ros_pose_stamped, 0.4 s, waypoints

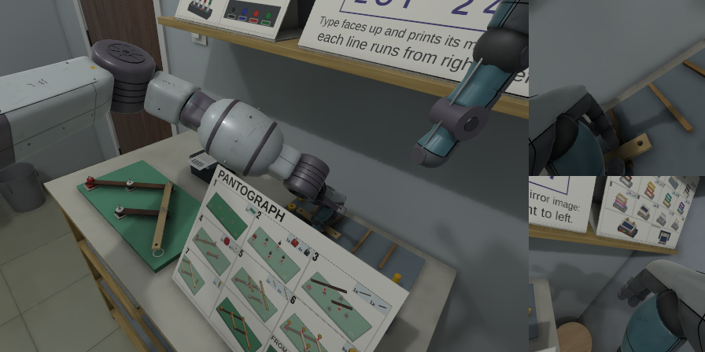R 591 -99 521, 0 -1 -100, 87 -50 0, 119, tips 21 -14 152, 30 130 154, 6 130 155. L 834 237 21, 0 0 -100, -97 -25 0, 5, tips 24 -38 133, 27 -73 136, 9 -54 82. Base. Camera 334 -136 609, 48 66 -58, 83 -56 6
right_pose: {position: {x: 0.5906, y: -0.0988, z: 0.5214}, orientation: {x: 0.866, y: 0.500, z: -0.003, w: 0.002}}
right_gripper: {position: 0.1190}
right_thumb: {thumb_x: 0.0213, thumb_y: -0.0136, thumb_z: 0.1519}
right_index: {index_x: 0.0299, index_y: 0.1296, index_z: 0.1536}
right_middle: {middle_x: 0.0058, middle_y: 0.1303, middle_z: 0.1545}
left_pose: {position: {x: 0.8340, y: 0.2374, z: 0.0213}, orientation: {x: 0.789, y: -0.614, z: -0.001, w: 0.000}}
left_gripper: {position: 0.0048}
left_thumb: {thumb_x: 0.0238, thumb_y: -0.0381, thumb_z: 0.1334}
left_index: {index_x: 0.0270, index_y: -0.0726, index_z: 0.1356}
left_middle: {middle_x: 0.0090, middle_y: -0.0539, middle_z: 0.0819}
base: {forward: 0.0000, left: 0.0000, turn_left: 0.000}

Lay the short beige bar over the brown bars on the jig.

right_pose: {position: {x: 0.5903, y: -0.0988, z: 0.5216}, orientation: {x: 0.866, y: 0.500, z: -0.003, w: 0.002}}
right_thumb: {thumb_x: 0.0212, thumb_y: -0.0135, thumb_z: 0.1519}
left_pose: {position: {x: 0.8060, y: 0.2697, z: 0.0815}, orientation: {x: 0.769, y: -0.639, z: -0.001, w: 0.000}}
left_gripper: {position: 0.0000}
left_thumb: {thumb_x: 0.0247, thumb_y: -0.0433, thumb_z: 0.1313}
left_index: {index_x: 0.0278, index_y: -0.0676, index_z: 0.1333}
left_middle: {middle_x: 0.0090, middle_y: -0.0549, middle_z: 0.0797}
base: {forward: 0.0000, left: -0.0001, turn_left: 0.000}
